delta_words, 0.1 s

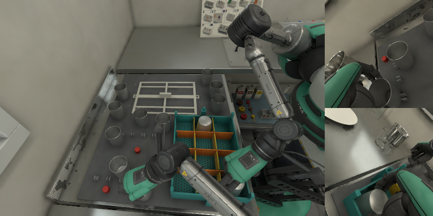R 186 546 172, -1 100 2, -91 -1 -42, 47, tips 15 14 124, 24 75 126, 6 76 126, -10 43 56, -22 41 51. L -103 548 166, 0 100 1, 98 0 18, 55, tips 15 -11 124, 24 -82 125, 6 -82 125, -10 -40 66, -22 -39 60. Base. Camera 624, -5 74 67, 100 7 0

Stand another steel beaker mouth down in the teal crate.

R down 1 open 3t500499500i500503500m500502500r500500500l501499501 L down 1 close 17t500495500i500508500m500508500r500500500l500500500 B500500500
